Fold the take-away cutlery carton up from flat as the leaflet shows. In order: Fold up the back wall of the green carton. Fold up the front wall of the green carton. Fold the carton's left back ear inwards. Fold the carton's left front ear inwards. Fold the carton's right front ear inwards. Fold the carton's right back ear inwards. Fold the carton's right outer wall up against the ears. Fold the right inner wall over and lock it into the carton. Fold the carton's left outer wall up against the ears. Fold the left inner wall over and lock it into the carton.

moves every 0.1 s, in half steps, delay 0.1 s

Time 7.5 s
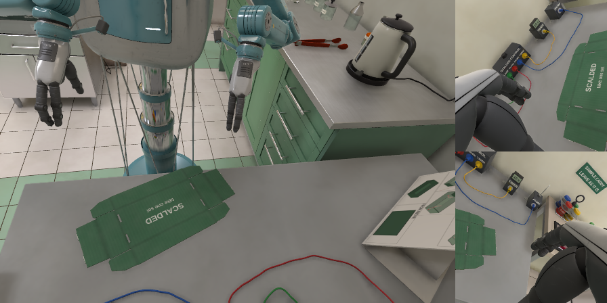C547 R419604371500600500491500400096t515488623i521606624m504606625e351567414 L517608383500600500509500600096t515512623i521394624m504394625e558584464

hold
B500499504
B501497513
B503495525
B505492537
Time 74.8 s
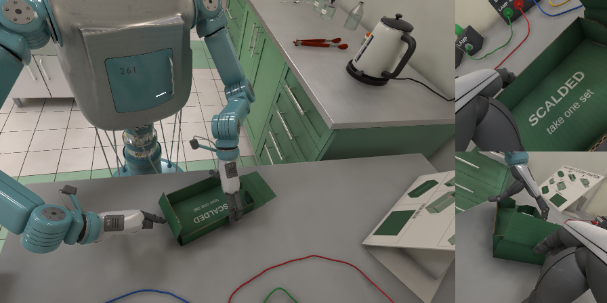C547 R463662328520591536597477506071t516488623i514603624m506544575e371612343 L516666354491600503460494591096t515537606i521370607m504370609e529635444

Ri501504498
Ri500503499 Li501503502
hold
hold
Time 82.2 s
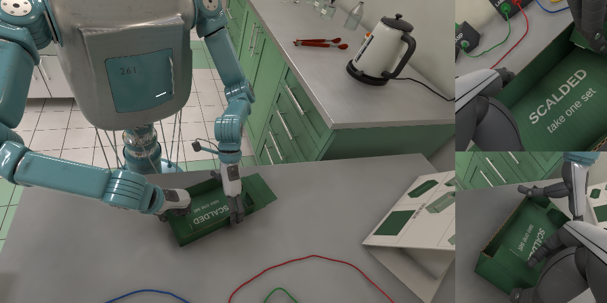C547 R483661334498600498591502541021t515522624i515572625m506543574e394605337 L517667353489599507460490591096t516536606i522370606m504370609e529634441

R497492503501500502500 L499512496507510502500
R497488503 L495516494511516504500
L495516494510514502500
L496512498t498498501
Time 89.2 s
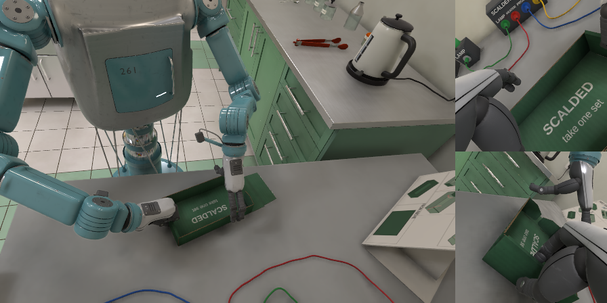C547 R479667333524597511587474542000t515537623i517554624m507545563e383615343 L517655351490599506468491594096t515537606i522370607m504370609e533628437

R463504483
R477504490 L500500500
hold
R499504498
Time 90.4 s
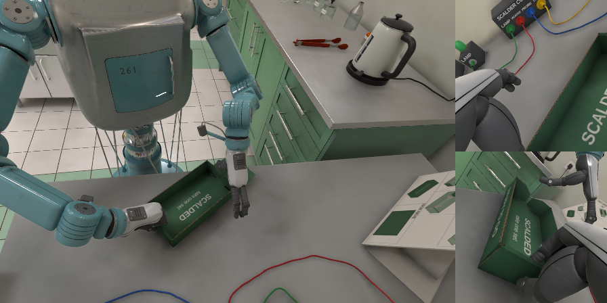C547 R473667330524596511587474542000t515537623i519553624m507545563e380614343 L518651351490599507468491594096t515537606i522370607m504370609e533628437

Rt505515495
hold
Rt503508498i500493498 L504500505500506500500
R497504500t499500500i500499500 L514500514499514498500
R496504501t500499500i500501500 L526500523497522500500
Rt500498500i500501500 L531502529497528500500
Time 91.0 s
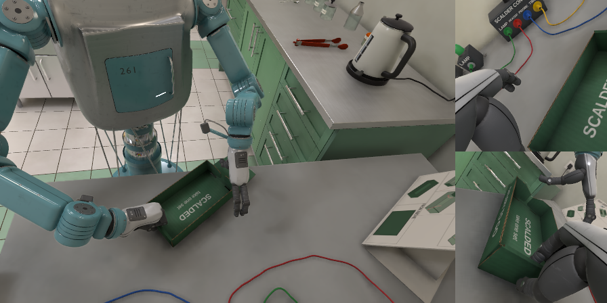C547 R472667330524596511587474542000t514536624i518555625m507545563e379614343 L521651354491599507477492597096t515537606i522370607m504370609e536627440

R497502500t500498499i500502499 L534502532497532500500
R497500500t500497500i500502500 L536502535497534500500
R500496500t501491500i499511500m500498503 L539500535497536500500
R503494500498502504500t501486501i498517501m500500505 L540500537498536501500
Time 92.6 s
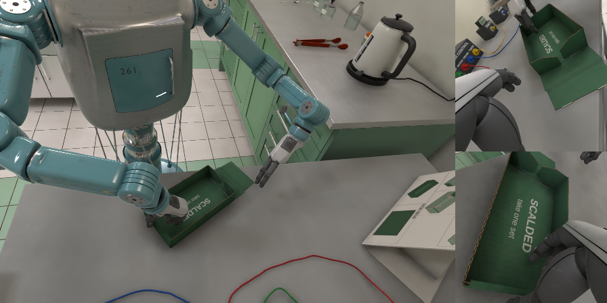C547 R477665331469595491590533527039t515510625i516583626m506544574e402600337 L558659380494600505564500577096t515537606i522370607m504370609e553618459

R503520500496500508500 L539514517499522498500
R501522502499500506500
R497522500i499503500 L504502502
R494522499
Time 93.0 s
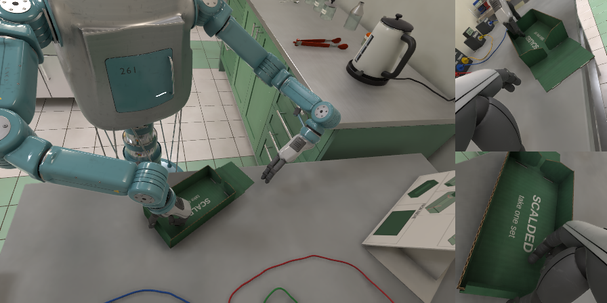C547 R478666331466594490590535526038t515509625i516579625m506544574e405601338 L564661382495600505571501570096t515537606i522370607m504370609e553616456

Ri499507500 L500502497
Rt501502499i499508500
Ri499509500
Ri499510501
Rt501502500i499511501 Lt516489508i500498498m500498500
Ri499512501 Lt548460510i502494496m500495501
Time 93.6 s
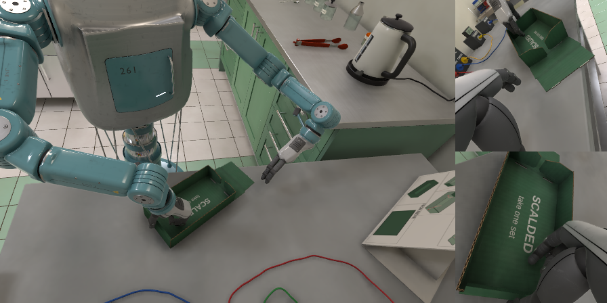C547 R478666331467594490590535527037t515509624i515579625m506544574e404601338 L563661382495600505571500570096t516536606i522370607m504370609e553616456

R492520499498500507500t501502501i499513501 Lt565426498i504491494m500484498
Ri499514500 Lt551400475i505490492m500481494
Ri499515500 Lt506397460i503494495m500484493
Rt501502500i499516499 Lt480426467i502495495
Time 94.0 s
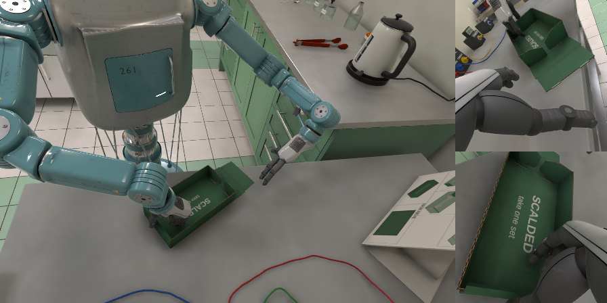C547 R478666331467594490590535527037t515509624i515579626m506544574e404601338 L563661382495600505571500570084t586455601i526360600m504351605e553616456

Ri499517499 Lt472459480i501498498m500500501
Lt485489497i501503503m500510509
R494522499i499518499 Lt490504509i502510510m500554525
Lt488514516i502523519m501600501
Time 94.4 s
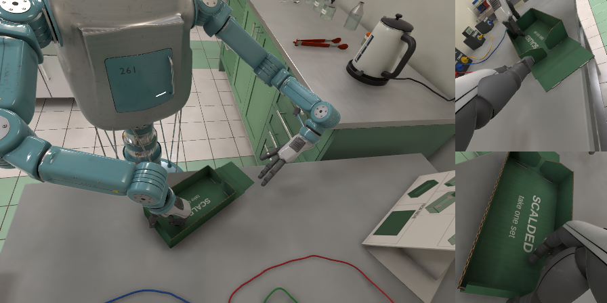C547 R478666331467594490590535527037t515510624i516580626m506544574e404601338 L563661382495600505571500570028t560399576i527359599m504353608e553616456

Ri499519498 Lt479519517i502527519m501599459
Ri499520498 Lt477516511m500562442
Ri498520498 Lt484510504
Rt501500500i498521498 Lt491502499i499506503
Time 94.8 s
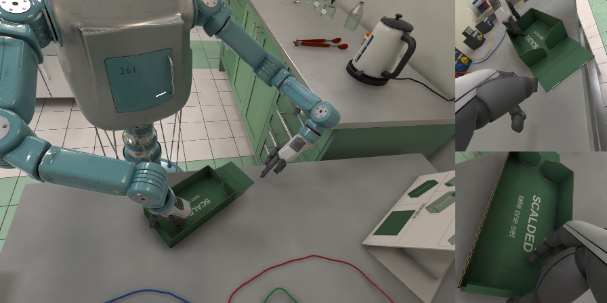C547 R478666331467594490590535527037t515511624i516581625m506544574e404601338 L563661382495600505571500570000t537418594i529386619m505460575e553616456

Lt498503501m500500493
Ri498522498 L497504503500498500500t500502501m500499495
L477518529497484505500
Ri498523497 L454532560492472509500
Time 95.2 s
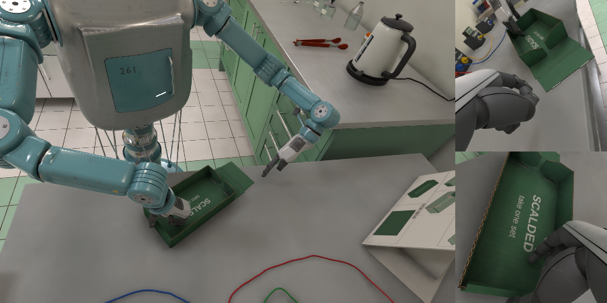C547 R478666331466594490590535527037t515511624i516581625m506544574e404601338 L562661383495600504570501572000t533421594i528390621m505460565e553618461

Ri498523497 L443544579489466509500t499501500
Rt500499500i498523497 L444546574489466509500
Ri498522497 L461542544492478506500
Ri499521497 L480534514
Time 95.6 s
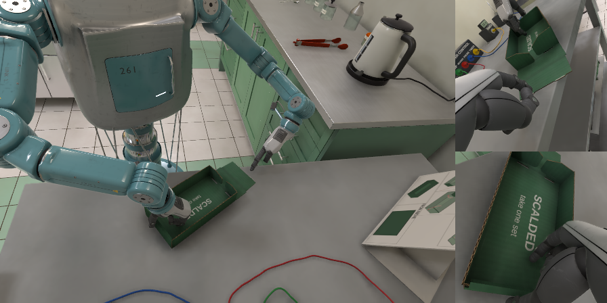C547 R478666331467594489590535527039t516510624i515584625m506544574e404601337 L551670398489599495551510586000t532422595i528390621m505460564e549624487

L491522495
L490512490501500502500
R496524501i499520498 L491504489
L491504489
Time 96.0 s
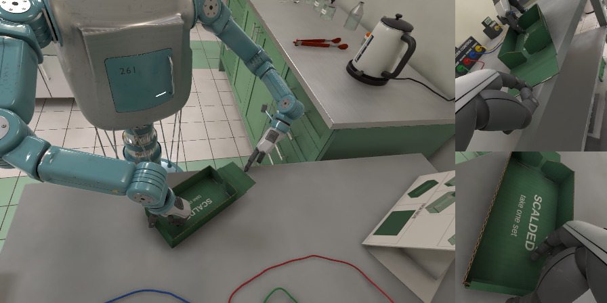C547 R478666331467594489590535526040t516510624i515585625m506544574e404601337 L548673397488599494549511586000t532422595i528392622m505460564e548625487

L492504491i501497499
hold
Ri500520497
R496524501 Li502494498
Li502493497
Li503492497
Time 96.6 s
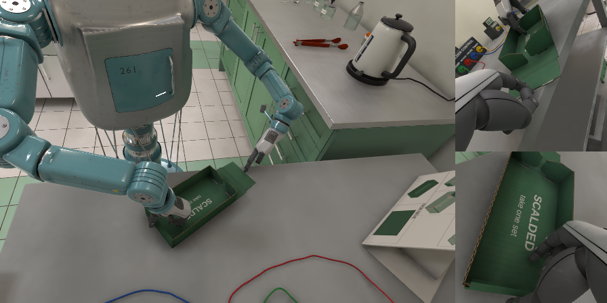C547 R478666331467594489590535526040t516510624i515584625m506544574e404601337 L548673396488599493549512586000t532422595i528395623m505460564e548625486

L496502495i503491497
L495496494i503491496
L494484492i503490496
L490474490i503489496
Ri500520498 L487468487i503489496
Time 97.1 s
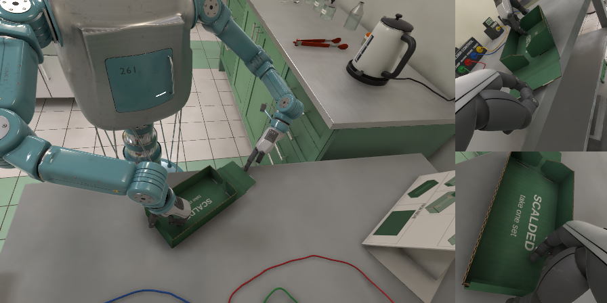C547 R478666330467594489590535526040t516510624i515584625m506544574e404601337 L547670396489599494549511587000t532422595i528396623m505460564e548624486

L482470481i503487495e510490490
R497522503 L478476479i503486495
R496520501 L479484481i503483494
R494518502 Li503483493
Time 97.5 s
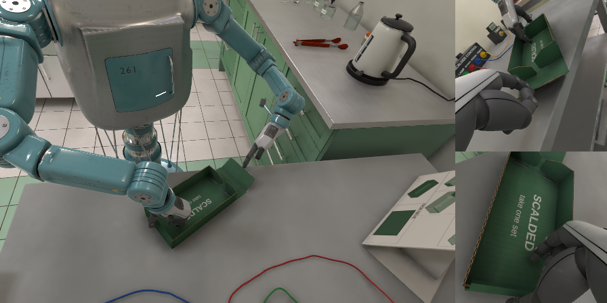C547 R478666330466594489590535526040t516510624i515584626m506544574e404601337 L544663393488599493549512586000t532422595i531389621m505460564e550623485

R496518501 Li501488494
R496518501i501518497 Li499495497
hold
Ri500516497 Li498500500
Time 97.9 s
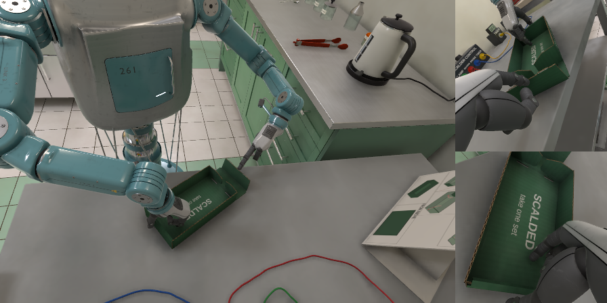C547 R478665330466593489590536526041t516510624i515587625m506544574e404600337 L543664393488599494549512586000t532422595i532377615m505460564e550623484

Li498502501
Ri500513498 L503500500i498504502
R497520503 L512492508503498503500i498505503
R496522501i500512499 L521484519505494509500i498507503
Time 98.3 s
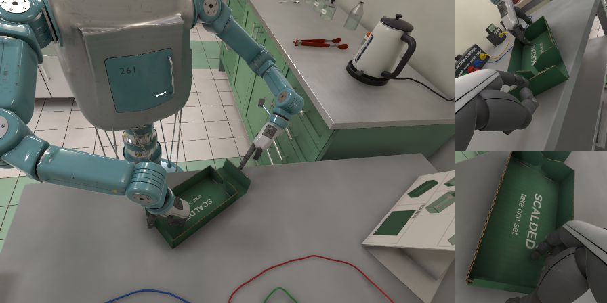C547 R478666330466593489590535526042t516509624i515588625m506544574e404600337 L544663393487599494549511586000t532422595i530380617m505460564e550623485

Ri500511499 L527498527503490516500i499507503
Ri500511499 L527520527501488520500i499508503
Ri500510499 L522544524502488524500
L513556516502488524500
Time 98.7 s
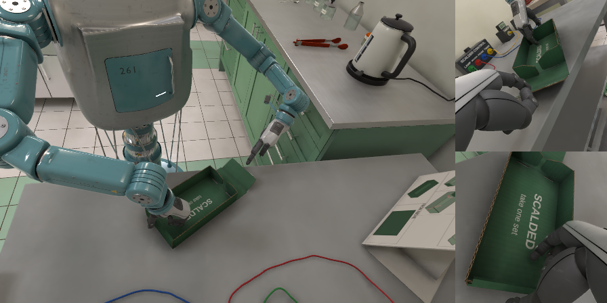C547 R478666330467594489590535526041t516509624i515587625m506544574e404601337 L548666399474596494540517590000t532422595i528389621m505460564e549622489

R493520501i500509500 L502558509499490524500
L496548501498490523500
Ri500508500 L485532491499492518500
L478516482500494513500
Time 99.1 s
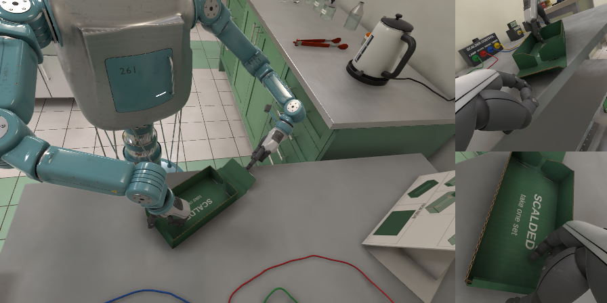C547 R478666330467594489590535526041t516509624i515587626m506544574e404601337 L547675400459591490530523592000t532422595i528390621m505460564e545628488

Ri500507500 L467506472499496508500
L462502466498496507500
Ri500506500 L462502466
L469500471500498503500
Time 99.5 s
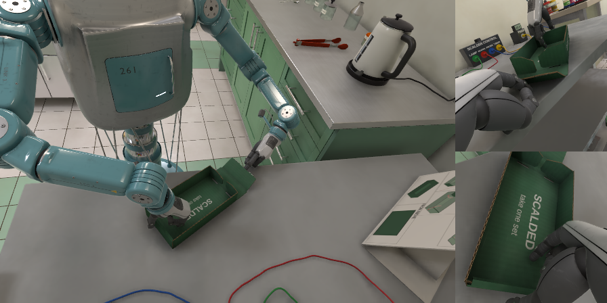C547 R478666330467594489590535526041t515509624i515586626m506544574e404601337 L539676394455589488527526593000t532422595i528390621m505460564e542631485

Ri500506499 L479494481
Ri500505499 L488486489i501501501
L492478491
L491472489i501499500
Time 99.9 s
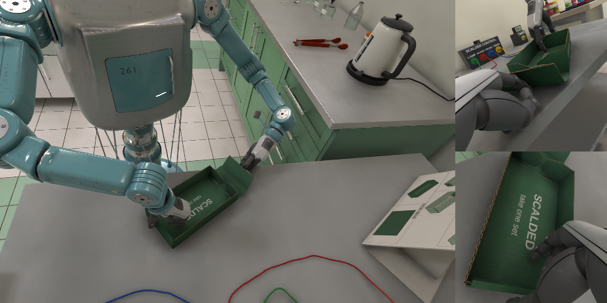C547 R478666330467594489590535526040t515509624i515585625m506544574e404601337 L536673391454588488526526593000t532422595i528392622m505460564e542631484

Ri500505500 L487470487i501498499
L483468483i501497499
Ri500505501 L476468476i501496499
Ri500504501 L471470470500502500500i501496499
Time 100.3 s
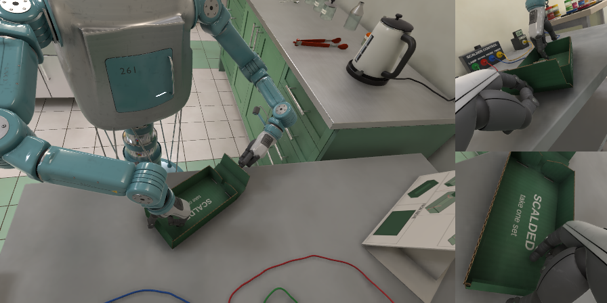C547 R478666330467594489590535526040t515509624i515585625m506544574e404601337 L533666387455588488526526593000t532422595i529392622m505460564e544630483

L472476469502506493500i501496498
L478480469503510485500i501496498
Ri501504500 L486490480
Li500499499
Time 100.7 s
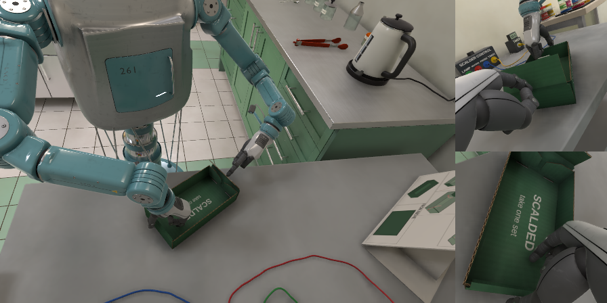C547 R478666330467594489590535526040t515509624i515584626m506544574e404601337 L528662382460591491532523592000t532422595i530388621m505460564e545630477

hold
hold
Li500501500
hold
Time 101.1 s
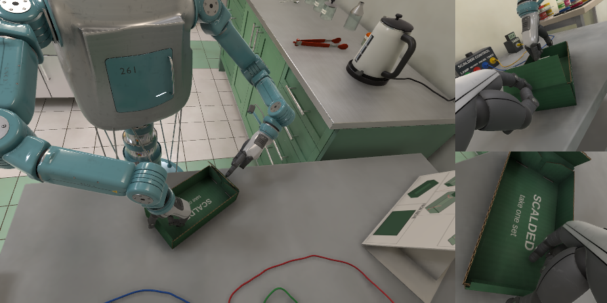C547 R478666330467594489590535526040t515510624i515584625m506544574e404601337 L528662382460591491532523592000t532422595i529388620m505460564e545630477

Lt500501502i498501501
Lt499515515i495502502m500500502
Lt494547531i494504503m501499505
Lt488575529i492505503m501498507
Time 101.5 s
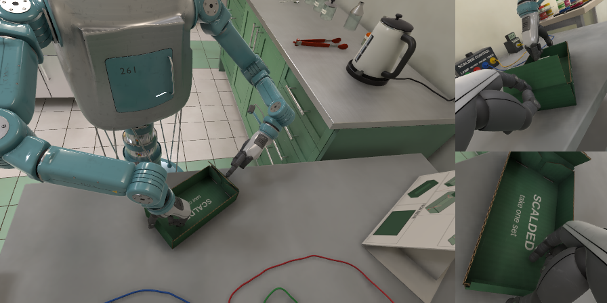C547 R478666330467594489590535526040t515510624i515584625m506544574e404601337 L528662382460591491532523592000t532435609i526390622m505460566e545630477

Ri501503500 Lt487569516i491504502m501499506
Lt487551500m500497506
Lt492526495i495502501m500498504
Ri500503500 Li496501500
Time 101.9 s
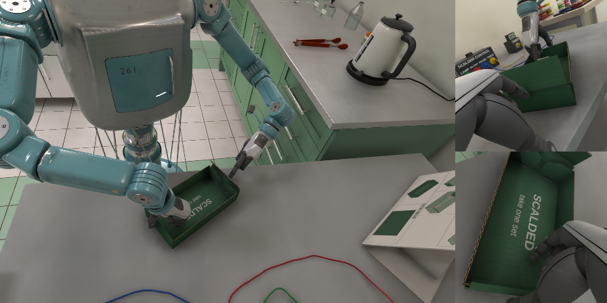C547 R478666330467594489590535526040t515510624i515584625m506544574e404601337 L528662382460591491532523592066t517507625i517394624m506457573e545630477

Li497501500
hold
hold
Li500498499
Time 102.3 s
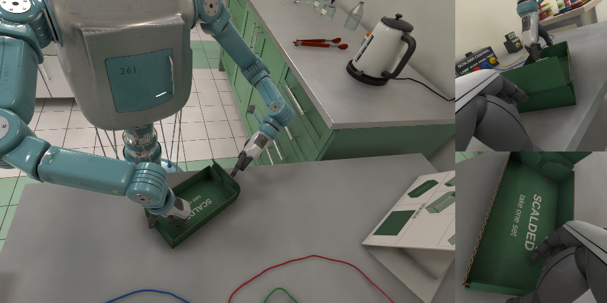C547 R478666330467594489590535526040t515510624i515584625m506544574e404601337 L528662382460591491532523592071t515512623i514396624m506456574e545630477

Ri501502501 L510498510499504496500t500495501i501505501
L528494534497506493500t500490501i501511501
L543492553495508491500t500488501i501511501
L546492558492510491500t500487500
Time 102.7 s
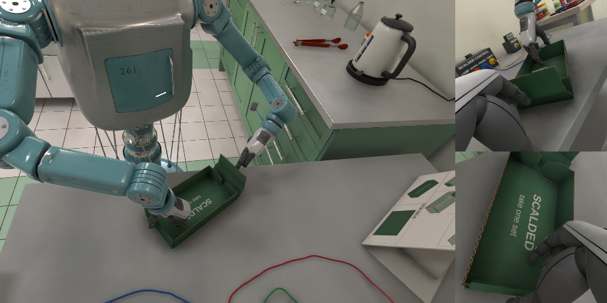C547 R478666330467594489590535526040t515510624i515584625m506544574e404601337 L533661388464593491537523590056t515503624i515407626m506456574e547627483

L535494544492510491500t500488500i500508499
L518498522494508492500t500488500i500509499
L505500503496506495500t500487500i500510500
L498502494497506497500t500488500i500511500
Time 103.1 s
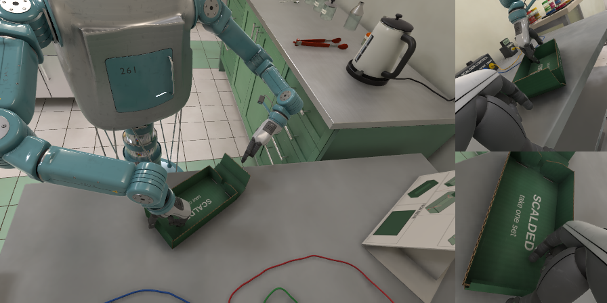C547 R478666330467594489590535526040t515510624i515584626m506544574e404601337 L538660394469594488543525587037t515489624i515417625m506456574e548625488

Ri500502500 L497502490497506497500t500490500i500511500
L497502490496506495500t500501500i500503500
L497502493496506495500t501494499i501508499m500500498
L497502493495506497500t500499500i500503500m500500501
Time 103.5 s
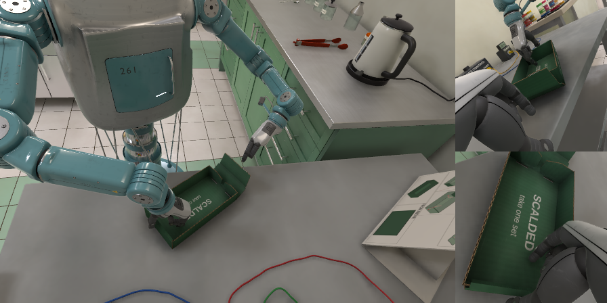C547 R478666330467594489590535526039t515510624i515584625m506544574e404601337 L537660393471595487548526584026t515482624i515426625m506456574e548625486

L497504490493506495500t500496500m500500501
L497504490493506495500t500497500i500503500m500500501
L497502490493506495500t500490498i501511498m500500497
L497502490495506497500t500499500i500499500m500499500
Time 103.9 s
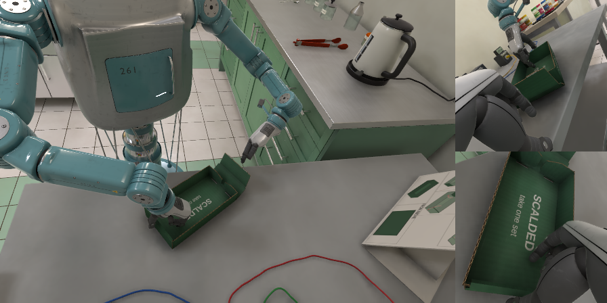C547 R478666330467594489590535526039t515510624i515584625m506544574e404601337 L537661391473595484552528580017t516476624i516432625m506457574e547626485

L497502490495506497500m500500501
Ri501502501 L495504491493506495500i499494501m500500502
L495504491493506495500
L495504491495506497500
